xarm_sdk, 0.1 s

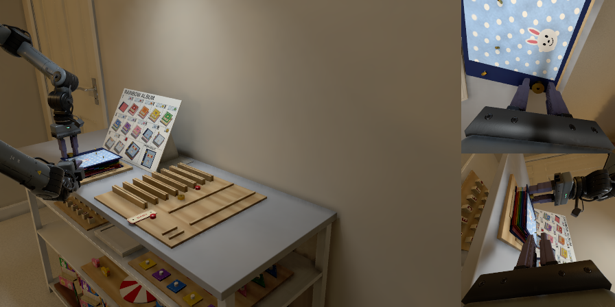R 299 -89 84, 64 77 -5, -1 7 100, 13. L 351 109 70, 1 0 -100, -100 -8 -1, 35. Base. Camera -158 -1316 555, 66 67 -34, 71 -70 -1
right.set_servo_cartesian([298.9, -89.1, 83.8, 93.0, 3.0, 140.6])
right.set_gripper_position(120)
left.set_servo_cartesian([351.3, 109.2, 70.4, -179.7, -0.1, -85.6])
left.set_gripper_position(316)
base.move(0.0, 0.0, 0.0)

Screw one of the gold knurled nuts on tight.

left.set_servo_cartesian([351.3, 109.2, 70.3, -179.4, 0.1, -71.1])
